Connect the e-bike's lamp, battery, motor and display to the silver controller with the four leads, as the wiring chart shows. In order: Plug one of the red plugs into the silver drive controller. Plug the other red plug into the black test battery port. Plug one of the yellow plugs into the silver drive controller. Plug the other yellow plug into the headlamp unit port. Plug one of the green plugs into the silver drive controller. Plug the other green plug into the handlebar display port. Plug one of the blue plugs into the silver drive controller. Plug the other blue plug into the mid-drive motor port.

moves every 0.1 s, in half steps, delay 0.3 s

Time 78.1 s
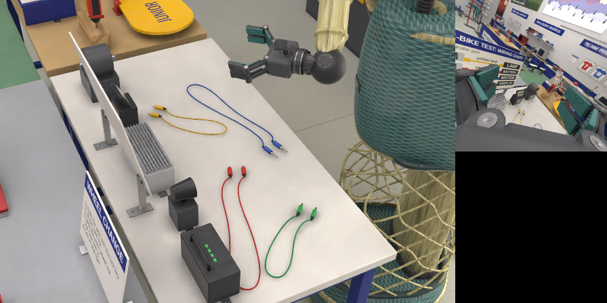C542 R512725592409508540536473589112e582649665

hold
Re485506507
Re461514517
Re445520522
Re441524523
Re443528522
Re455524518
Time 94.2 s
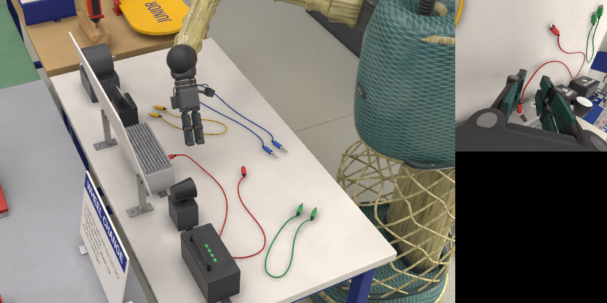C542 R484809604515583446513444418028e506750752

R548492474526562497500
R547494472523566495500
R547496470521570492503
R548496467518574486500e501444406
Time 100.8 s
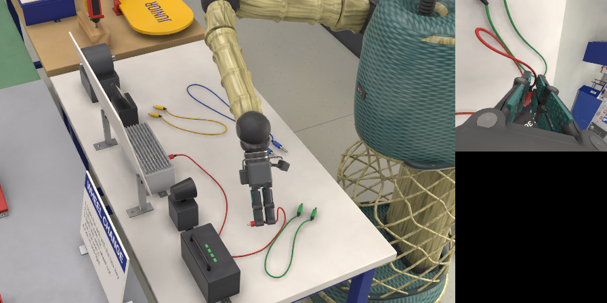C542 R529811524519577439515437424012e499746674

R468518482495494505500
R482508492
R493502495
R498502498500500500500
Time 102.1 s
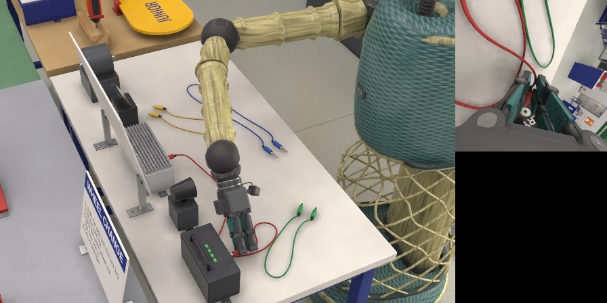C542 R518819512527574438532433433012e500762668

R495500495
R493500495
R491498498
R493500497
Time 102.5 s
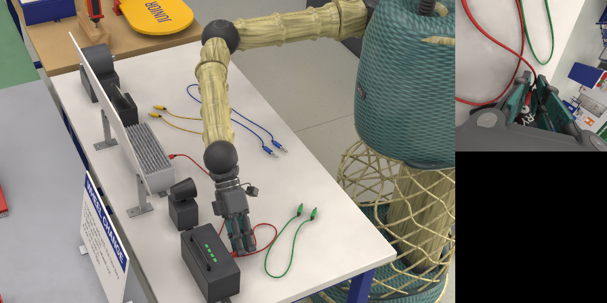C542 R517818511527574438532433433012e500762666

R493500497
R493500495
R489498496500500500500
R489498496
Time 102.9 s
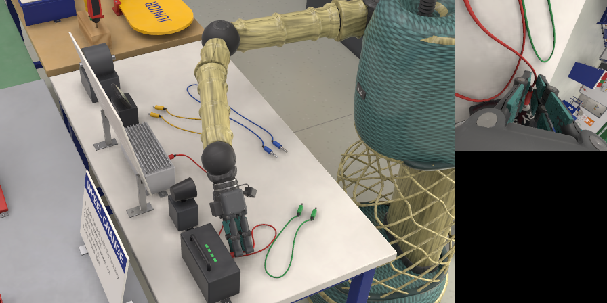C542 R516818510526574438532433433012e500763666

R489498496
R487498495
R484498493
R482500494
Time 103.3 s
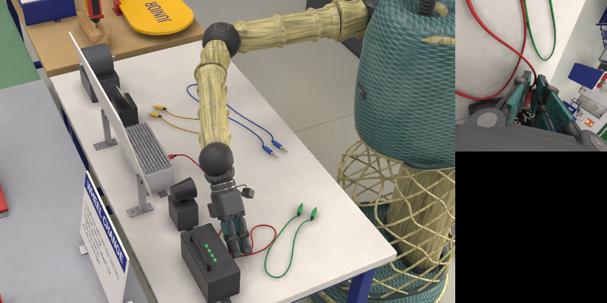C542 R515818509527574439532433433012e501764665

R484500493
R489498496
hold
hold
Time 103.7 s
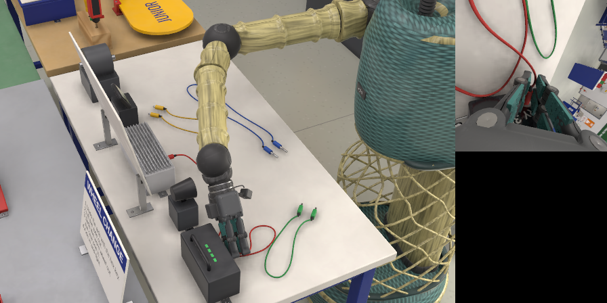C542 R513818509528574439533433433012e501765664

R493498497
R496498501
R500498502
R503498504
R505498503
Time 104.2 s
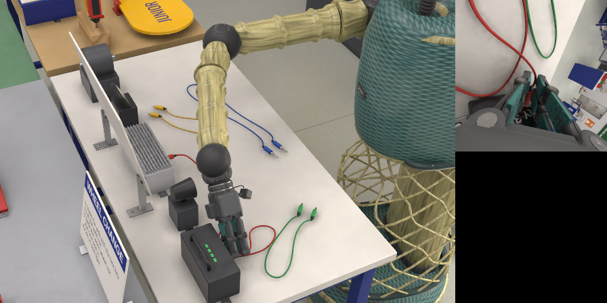C542 R513818509528574439532433433012e501764664

hold
hold
R500498502500500500500
hold
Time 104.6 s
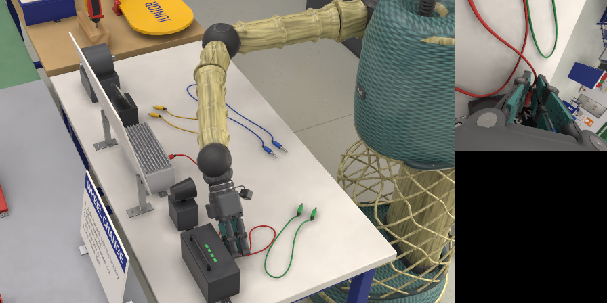C542 R513818509527574438533433433012e501764665

hold
hold
R500500500
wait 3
R500500500500500500516
R502498502
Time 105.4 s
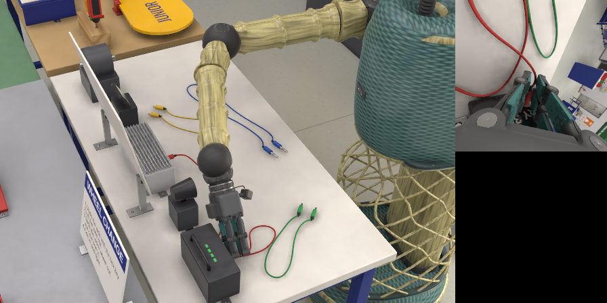C542 R513818509527574438533433434012e501764664

hold
R500498502
hold
hold
hold
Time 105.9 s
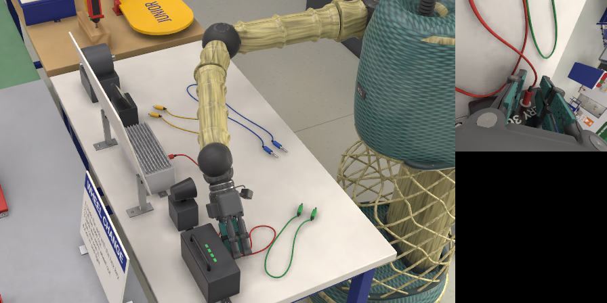C542 R514818509527574438533433434028e501764665

hold
R502492508
R502486520
R502476547502504498500
R501470573504508497500
R496470595507522494500
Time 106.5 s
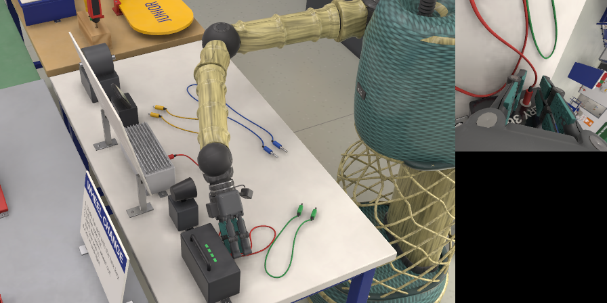C542 R514818510527574438533433434028e500764665

R489476604511538492500
R483484604512550489500
R481488596510556490500
R479490586506558491500
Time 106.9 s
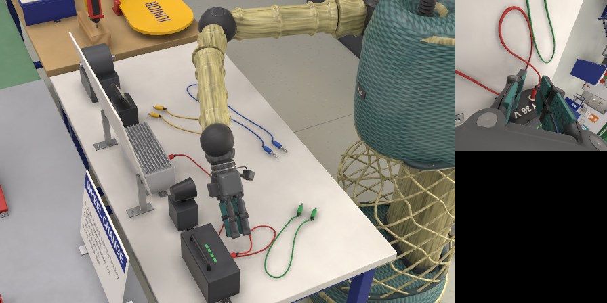C542 R513812524523575438526434429028e497756680

R482492577504558489504e514426556
R480496572500558490500e505478562
R478496568496560491500e501508561
R474498569494562489500e500514559
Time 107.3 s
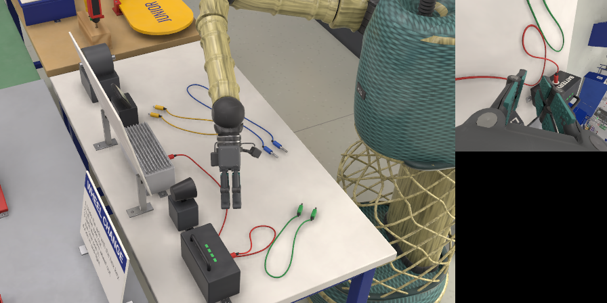C542 R508809546500578438486438423029e499732700

R474496569489566488500e500518559
R472496571485570487503e500532557
R470496572481570488500e500542557
R468498572479570488500e501546551
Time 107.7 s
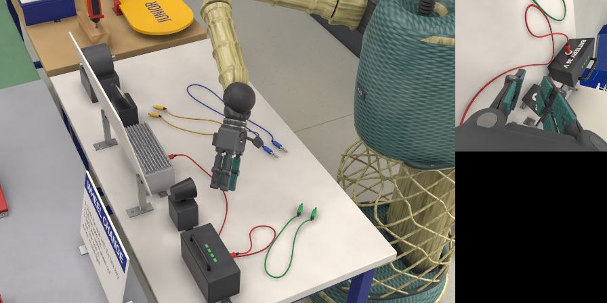C542 R503808562478577440449438440032e499735714

R466496573477570488500e502546547
R466498573477570487500e502546540
R466498573475570487500e503544534
R464498573475572489500e502544528
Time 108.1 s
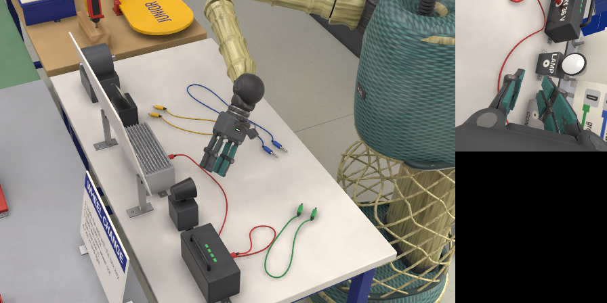C542 R496807577455572446422439483035e499744726

R465498575474572491500
R463498575474570495500
R461500578475570497500
R462502580475570499500
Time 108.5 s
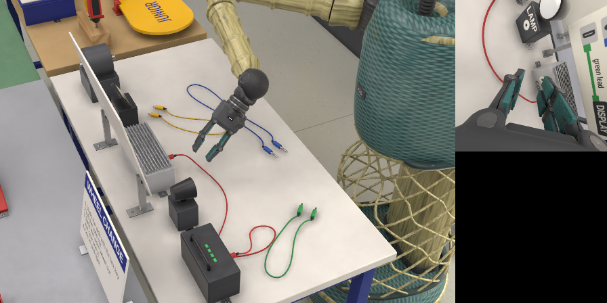C542 R489806591440568459420447529035e499751732

R462502582474568503500e504538518
R461502586475568507500
R458504591474566512500
R458506591475562516500
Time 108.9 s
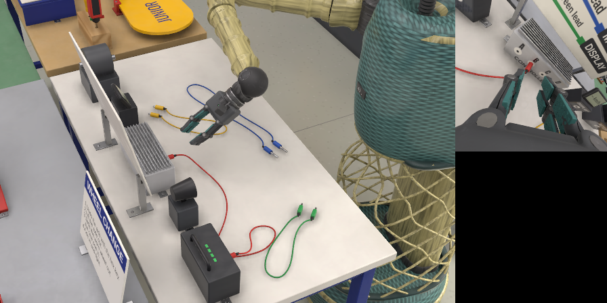C542 R480806610425564483450462578035e501760738

R459508595475558518500
R455510597476554521500e516540537
R455512595478546523500
R457516587482536520500
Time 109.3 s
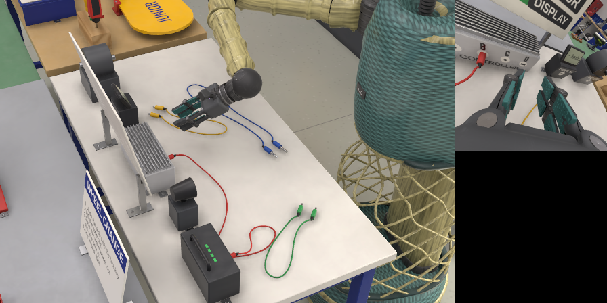C542 R472806626418557505489476596035e502765743

R463516569485524517500
R473518545492514512500
R482512522497508505500
R491508508
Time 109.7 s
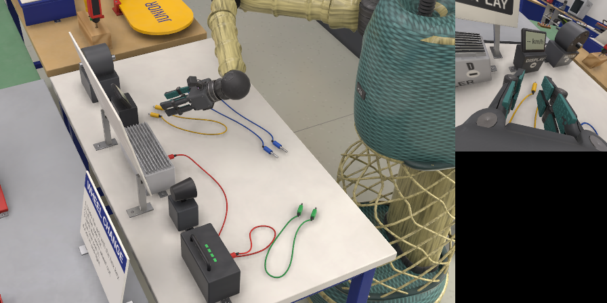C542 R462808646415547524524494597035e506772752

hold
hold
hold
hold
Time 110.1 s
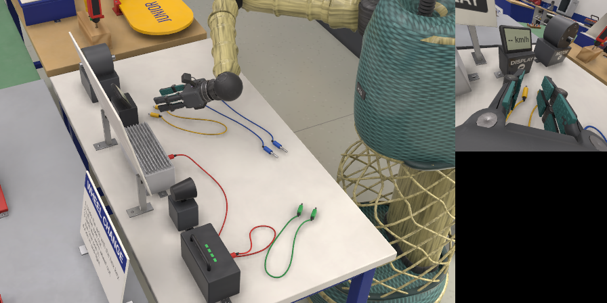C542 R458811652415544528531500595035e508774756

R496510499500498500494
R491522498500496502500
R486532501
R484534501500498500500
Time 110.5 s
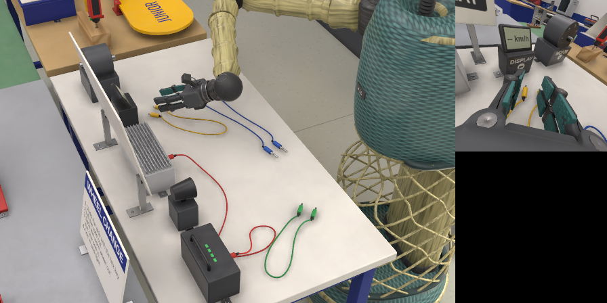C542 R457811653415544528531500595035e508774756

R486532503
R488526502500498500500
R492518502
R496512501
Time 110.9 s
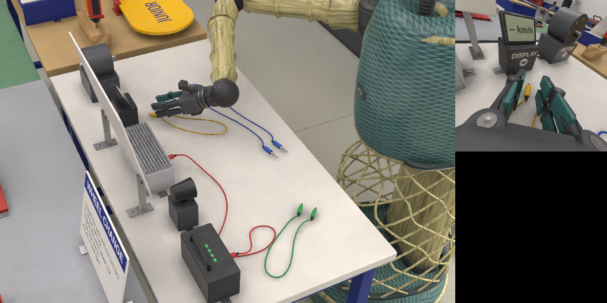C542 R454818653414544526529500596029e509776757

hold
R500502500
R500500500500500500493
hold
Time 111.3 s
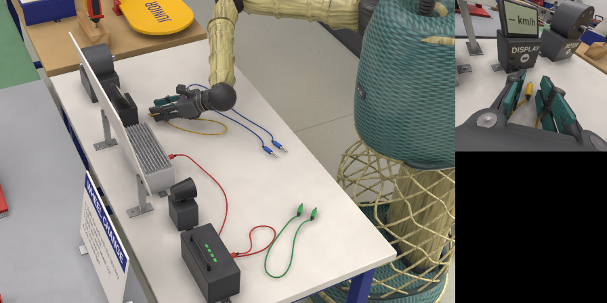C542 R453822653414543526529500596029e509778757

R500500500
hold
R500500500500500500477
hold
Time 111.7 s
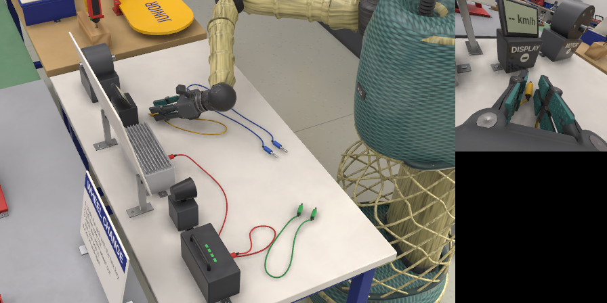C542 R453822653414543526529500596022e509778757

hold
hold
hold
hold
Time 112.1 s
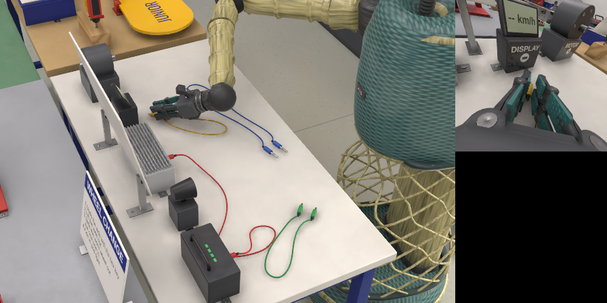C542 R453822653414544526529500596013e509778757

R502490498
R502476498
R507450492498498498500
R513428483495494497500e500474508
R530426459491490494500e494478493
R549440432488484492500
R561458411490478492500
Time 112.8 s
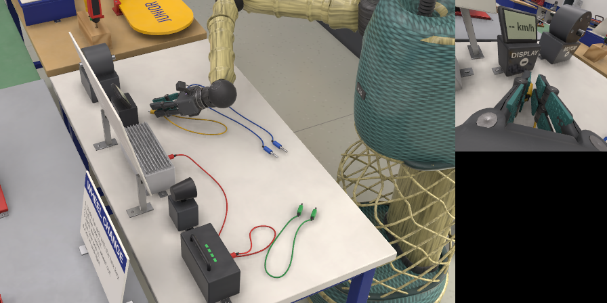C542 R454815652414544524527501596013e509774758

R566478404490474492500
R565490400492468493500
R566498398495462495500e484508464
R564504399498460500500e485514460
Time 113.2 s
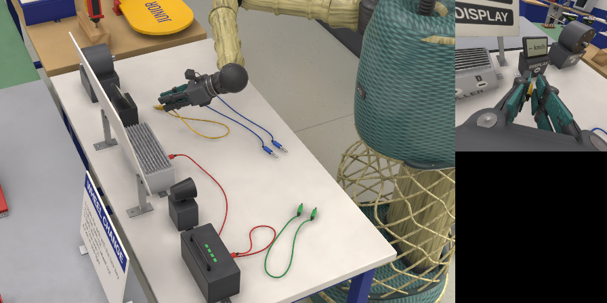C542 R465803637414551509515507599013e506771751

R562512397499458506500
R556518396502458510500
R546526396505460513500
R518538402507466515500
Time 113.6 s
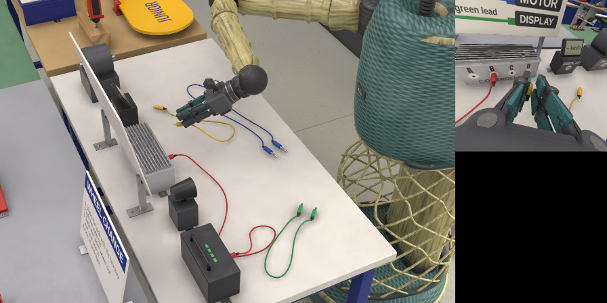C542 R477803619416553488492509599013e503772744

R492546416507474513500
R473540440504482509500
R466528464504488507500
R472514483
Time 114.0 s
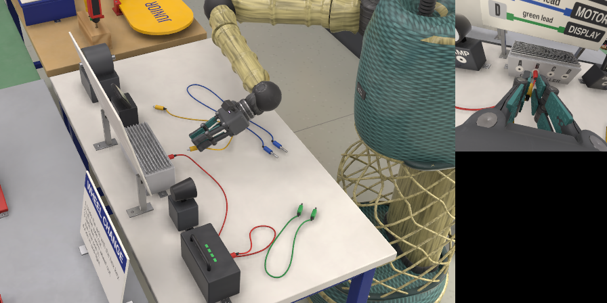C542 R486808598418546467465504593013e500774732

R484508493
hold
hold
R498500500
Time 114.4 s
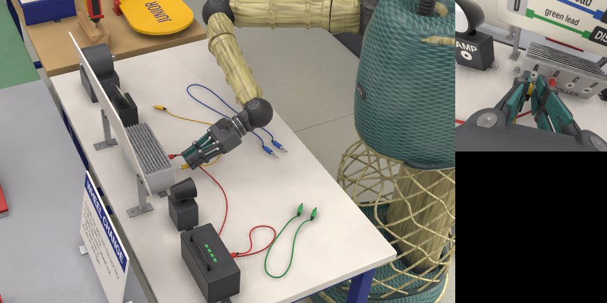C542 R481815588419543461456499590013e499776727

hold
hold
hold
R498498498
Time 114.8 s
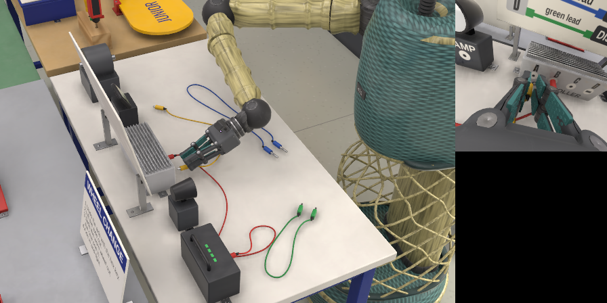C542 R480815588419543460456500590013e499776727

R496498499
R492496500498498498500
R490496500
R491498498
R493498497
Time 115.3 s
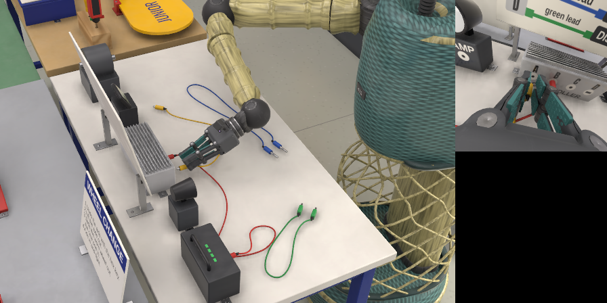C542 R479815588419543461456499590013e499776727

R493498495
R491498498
R493500495
R493500495
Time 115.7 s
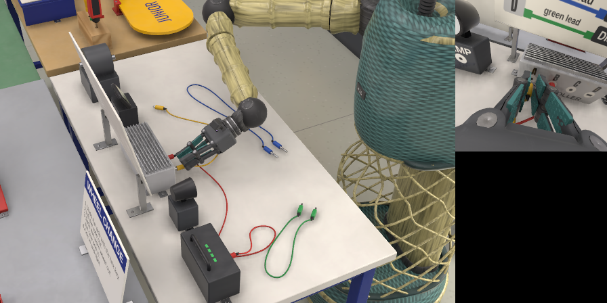C542 R477814588419543459455501589013e499775728

R493498495
R493498497
R491498496
R489498494
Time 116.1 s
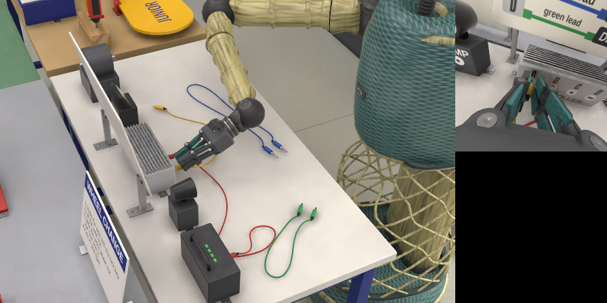C542 R476814587419543459455501589013e499775728

R487498495
R486498493
R484500493
R482500492
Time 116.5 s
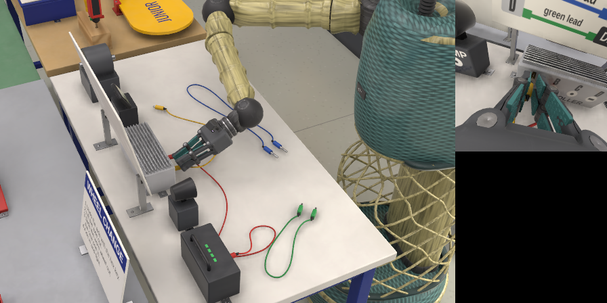C542 R475814586420544460455501589013e499775727

R484500493
hold
hold
R491500496
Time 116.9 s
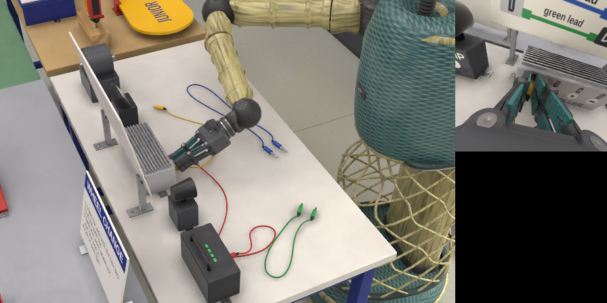C542 R473814586420544460455501589013e499774727

R496500499
R500500500
R502500502
R504500501
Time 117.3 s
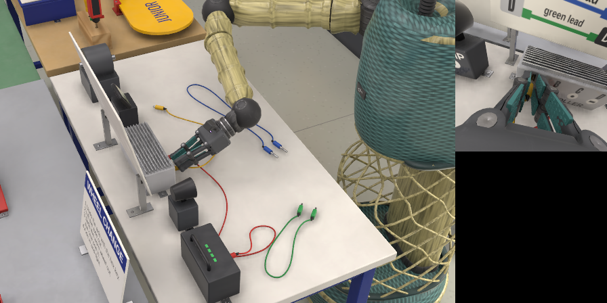C542 R473814586420544460455501589013e498774727

hold
hold
R500500500
hold
